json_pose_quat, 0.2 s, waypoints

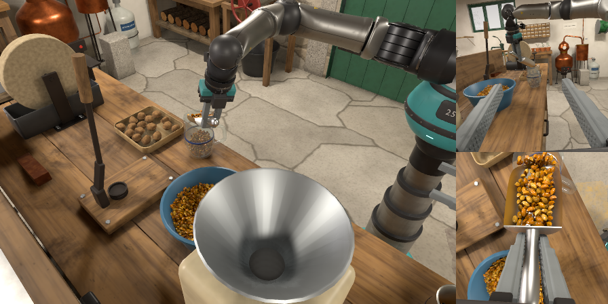R 410 -468 211, -1 -29 -96, -83 53 -16, 17. L 258 48 240, 13 -99 7, -99 -13 1, 80. Camera 872 42 723, -54 -52 -67, -68 73 -1
{"right": {"position": [0.410, -0.468, 0.211], "rotation": [0.073, 0.468, -0.871, 0.129], "gripper": 0.017}, "left": {"position": [0.258, 0.048, 0.240], "rotation": [0.484, 0.516, -0.446, 0.548], "gripper": 0.080}}

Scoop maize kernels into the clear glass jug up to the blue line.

{"right": {"position": [0.410, -0.481, 0.222], "rotation": [0.018, 0.449, -0.889, 0.085], "gripper": 0.000}}
